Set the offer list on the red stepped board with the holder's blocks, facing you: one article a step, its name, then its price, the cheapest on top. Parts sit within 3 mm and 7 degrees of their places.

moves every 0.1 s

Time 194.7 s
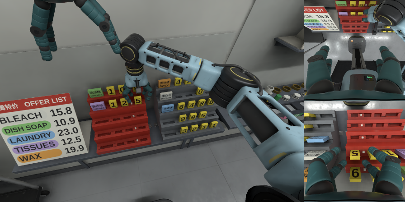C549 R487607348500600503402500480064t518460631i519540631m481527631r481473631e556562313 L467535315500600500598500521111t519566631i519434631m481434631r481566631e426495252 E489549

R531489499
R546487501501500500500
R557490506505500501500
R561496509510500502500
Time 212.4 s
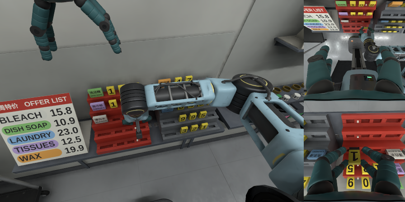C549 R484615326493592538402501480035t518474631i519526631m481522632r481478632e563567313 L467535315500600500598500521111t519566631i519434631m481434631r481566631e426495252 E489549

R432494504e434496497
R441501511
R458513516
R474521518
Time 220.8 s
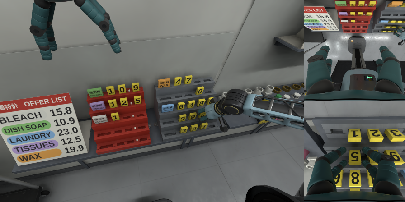C549 R567638344492592538402500480035t518474631i519526631m481527631r481473631e622560272 L467534315500600500598500521111t519566631i519434631m481434631r481566631e425495253 E489549

R498498498
hold
R498499499
hold
hold
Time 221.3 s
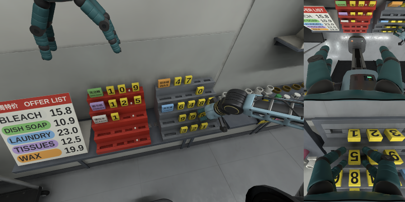C549 R567638344492592538402500480035t518474631i519526631m481527631r481473631e622560272 L467534315500600500598500521111t519566631i519434631m481434631r481566631e425495253 E489549

hold
Rm500493500r500507500
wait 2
Rm500495500r500505500
Rm500493499r500507500
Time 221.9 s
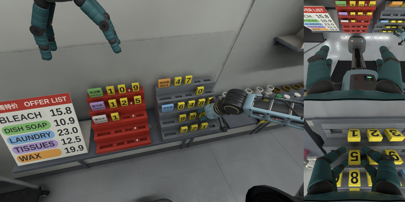C549 R567638344492592538402500480035t518474631i519526631m481522632r481478632e622560272 L467534315500600500598500521111t519566631i519434631m481434631r481566631e425495253 E489549

Rm500490498r500510499
Rm500488497r500511498
Rm500486496r500513497
Rr500514496
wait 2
R499494499
R500487498
R500474495
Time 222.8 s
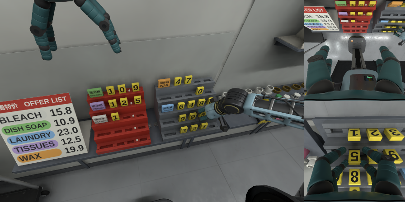C549 R567636344492592538402500480035t518474631i519526631m481522632r481478632e622560271 L467535315500600500598500521111t519566631i519434631m481434631r481566631e425495253 E489549

R499463491
R494459482
R484461476
R466470476
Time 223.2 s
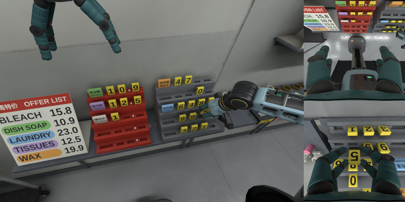C549 R566625340492592538402500480035t518474631i519526631m481522632r481478632e624556267 L467534315500600500598500521111t519566631i519434631m481434631r481566631e425495253 E489549

R448479482
R435486487e479510547
R428490491
R426490492
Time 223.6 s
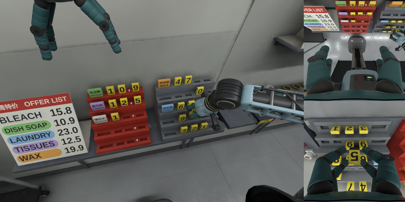C549 R548619335492592538402500480035t518474631i519526631m481522632r481478632e619559278 L467535316500600500598500521111t519566631i519434631m481434631r481566631e425495253 E489549

R426491492
R426491491
R426491491
R426491491
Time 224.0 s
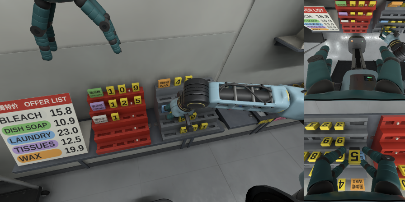C549 R524617333493592538402500480035t518474631i519526631m481522632r481478632e603564297 L467535315500600500598500521111t519566631i519434631m481434631r481566631e425495252 E489549

R425491491e433506542
R425491491e428502536
R426491491
R426492491
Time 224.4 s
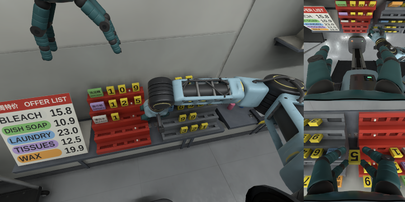C549 R501614330493592538402501480035t518474631i519526631m481522632r481478632e581565310 L467535315500600500598500521111t519566631i519434631m481434631r481566631e426495252 E489549

R428493494
R434499501
R443506509
R460516514
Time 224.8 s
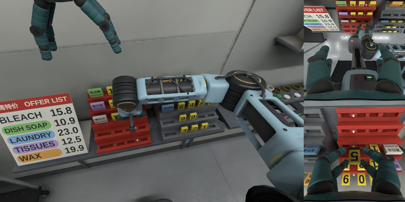C549 R479614330493592538402501480035t518474631i519526631m481522632r481478632e559566313 L467535315500600500598500521111t519566631i519434631m481434631r481566631e426495252 E489549

R476523516
R490524513
R497519508
R500512503
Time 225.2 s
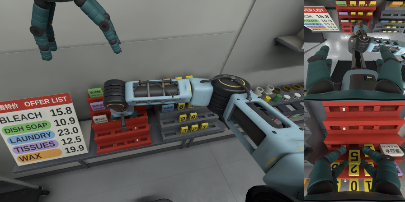C549 R473620334493592538402501480035t518474631i519526631m481522632r481478632e553568312 L467535315500600500598500521111t519566631i519434631m481434631r481566631e426495252 E489549

hold
R501502500
hold
hold
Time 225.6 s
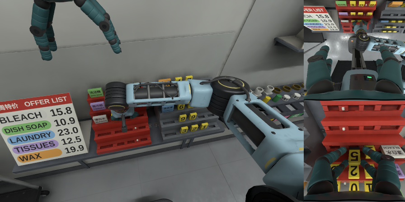C549 R473622335492592538402500480035t518474631i519526631m481522632r481478632e553569312 L467535315500600500598500521111t519566631i519434631m481434631r481566631e426495252 E489549

hold
hold
hold
R502500499
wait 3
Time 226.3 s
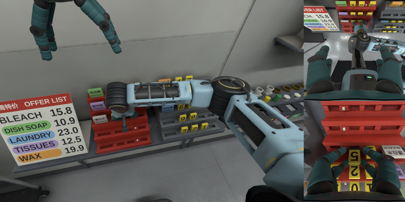C549 R473622335492592538402500480035t518474631i519526631m481522632r481478632e554569312 L467535315500600500598500521111t519566631i519434631m481434631r481566631e426495252 E489549

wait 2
R501501499
R501502499
R501504499
R500505499
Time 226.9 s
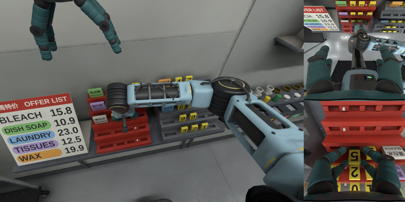C549 R473623335492592538402500480035t518474631i519526631m481522632r481478632e554570312 L467535315500600500598500521111t519566631i519434631m481434631r481566631e426495252 E489549

R500506499
R500507499
R501507499
R501507499
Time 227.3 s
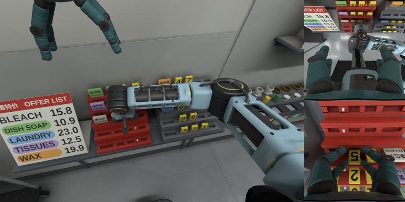C549 R473626335492592538402500480035t518474631i519526631m481522632r481478632e554571312 L467535315500600500598500521111t519566631i519434631m481434631r481566631e426495252 E489549

R501506499
hold
hold
R501500499
hold
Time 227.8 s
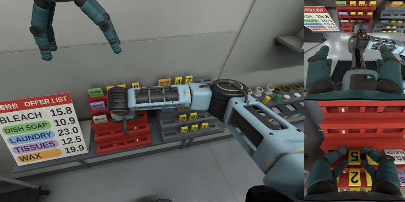C549 R473627335492592538402500480035t518474631i519526631m481522632r481478632e554571312 L467535315500600500598500521111t519566631i519434631m481434631r481566631e426495252 E489549

hold
Rm500506500r500494500
Rm500510500r500490500
hold
Rm500508500
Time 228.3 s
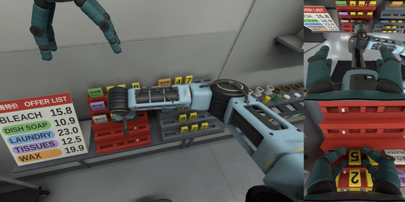C549 R473627335492592538402500480035t518474631i519526631m481528632r481472632e554571312 L467535315500600500598500521111t519566631i519434631m481434631r481566631e426495252 E489549

Rm500499500r500501500
Rm500496500r500503500
Rm500493500r500504500
Rm500496500
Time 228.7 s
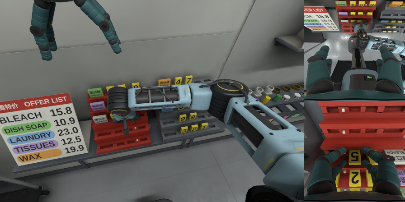C549 R473627335492592538402500480035t518474631i519526631m481526632r481472632e554571312 L467535315500600500598500521111t519566631i519434631m481434631r481566631e426495252 E489549

Rm500500499r500501499
hold
Rm500502500
hold
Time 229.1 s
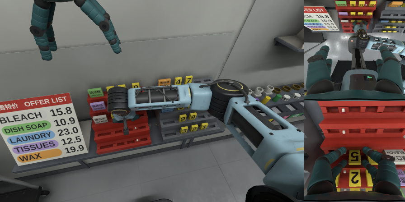C549 R473627335492592538402500480035t518474631i519526631m481526631r481473631e554571312 L467535315500600500598500521111t519566631i519434631m481434631r481566631e426495252 E489549

hold
R500493498
R502485497
R508476494e508488503
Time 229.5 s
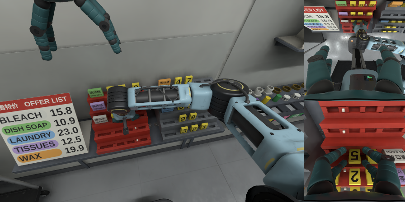C549 R473625335492592538402500480035t518474631i519526631m481527632r481473631e554571312 L467535315500600500598500521111t519566631i519434631m481434631r481566631e426495252 E489549

R518471491e517485504
R535475495
R551484502
R563492509
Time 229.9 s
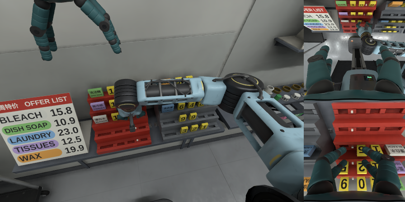C549 R482618334492592539402500479035t518474631i519526631m481527632r481473631e564567313 L467535315500600500598500521111t519566631i519434631m481434631r481566631e426495252 E489549

R568496512
R571498513
R571499513
R572500514e564491472
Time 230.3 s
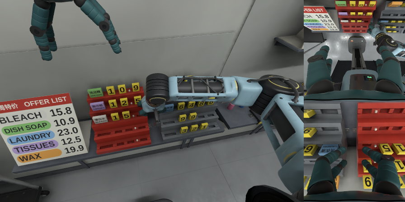C549 R504617338491592538402499479035t518474631i519526631m481527632r481473631e584566308 L467535315500600500598500521111t519566631i519434631m481434631r481566631e425495252 E489549

R572500514
R571500514
R571499513
R571499514
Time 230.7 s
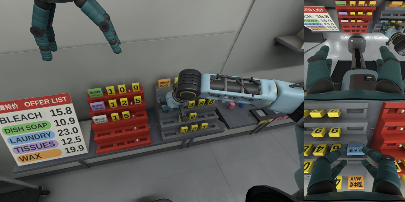C549 R527617343491592538402499479035t518474631i519526631m481527632r481473631e603563297 L467535315500600500598500521111t519566631i519434631m481434631r481566631e425495252 E489549

R570499513
R569499514
R567499513
R563500513
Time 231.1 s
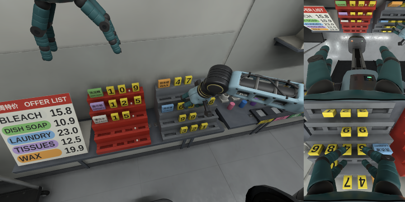C549 R549617348491592538402499479035t518474631i519526631m481527632r481473631e616560283 L467535315500600500598500521111t519566631i519434631m481434631r481566631e425495252 E489549

R556503513
R541510513
R526518513
R513523510
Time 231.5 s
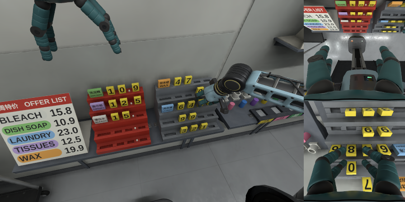C549 R564620353491592538402499479035t518474631i519526631m481527632r481473631e620558276 L467535315500600500598500521111t519566631i519434631m481434631r481566631e425495253 E489549

R505523506
R502518502
R500512500
R499506499
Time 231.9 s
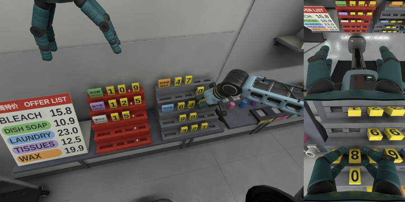C549 R565626354492592538402500479035t518474631i519526631m481527632r481473631e620560277 L467535315500600500598500521111t519566631i519434631m481434631r481566631e425495252 E489549

R499503499
hold
hold
hold
